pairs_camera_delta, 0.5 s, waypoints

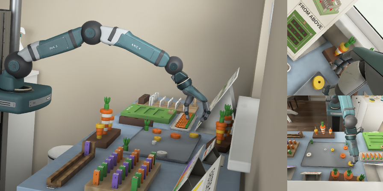R 213 91 1987, -11 98 18, 99 12 -6, 42, tips 15 18 124, 23 75 126, 6 75 125. Base. Camera 515, 10 -98 -18

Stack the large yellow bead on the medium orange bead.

position x=-6 y=+58 z=+13 rotation rx=+0.2 ry=+0.2 rz=-0.6 grip=+1 thumb thumb_x=+0 thumb_y=-1 thumb_z=+0 index index_x=+0 index_y=+0 index_z=+0 middle middle_x=+0 middle_y=+0 middle_z=+0 | base forward=+0 left=+0 turn_left=+0.0
